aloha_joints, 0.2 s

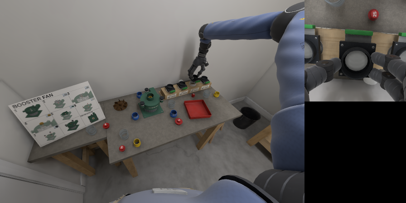R joints 107 40 -131 64 -68 25 13, 931 -532 955, 0 1 -100, -21 98 1, 47, tips 0 -35 176, 15 36 178, -15 35 178. Torso joints 720. Base. Camera 138 -20 1536, 68 -11 -73, -16 -99 0
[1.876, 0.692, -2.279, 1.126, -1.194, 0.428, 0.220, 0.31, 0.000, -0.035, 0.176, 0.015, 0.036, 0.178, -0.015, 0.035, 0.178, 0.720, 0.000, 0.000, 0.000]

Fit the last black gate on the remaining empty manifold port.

[1.840, 0.706, -2.226, 1.119, -1.210, 0.386, 0.205, 0.21, 0.000, -0.016, 0.171, 0.015, 0.020, 0.175, -0.015, 0.020, 0.175, 0.720, 0.000, 0.000, 0.000]
